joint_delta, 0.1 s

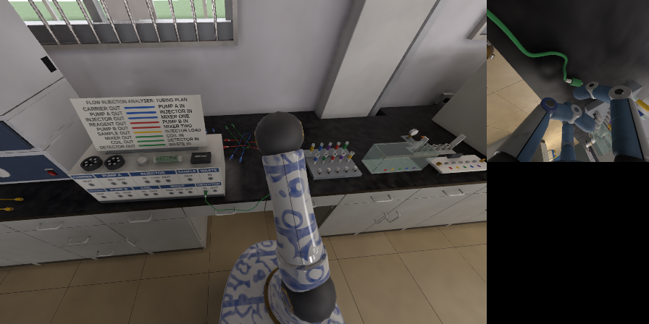R joints -17 38 -28 126 65 -3 -23, 504 -137 31, 33 -34 -88, 62 -63 48, 27, tips 0 28 101, 15 9 133, -16 9 133. Torso joints 544. Base. Head -5 47. Camera 19 143 748, 68 -6 -73, -9 -100 0

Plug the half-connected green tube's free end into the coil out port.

R509497508500496501498501t500500501i500500500m500500500
